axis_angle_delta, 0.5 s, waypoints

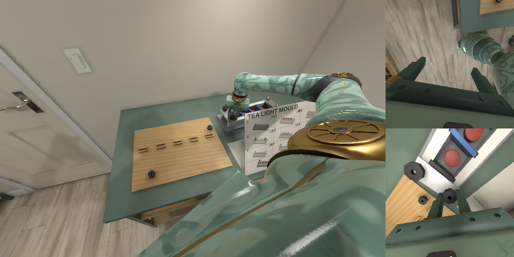R 384 -544 965, 0 0 -100, -81 -59 0, 31. L 343 290 1197, 0 0 -100, -70 -72 0, 110. Base. Head -37 49. Camera 99 -47 1465, 53 -40 -75, -60 -80 0

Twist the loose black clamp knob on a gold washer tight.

right position: 0.3 -0.1 0.0; rotation: 0.00 0.00 -1.00 60.8; gripper: 0.0
left position: 0.1 0.0 0.0; rotation: 0.58 -0.66 -0.48 0.3
base: 0.0 0.0 0.0
head: 0.1 0.0
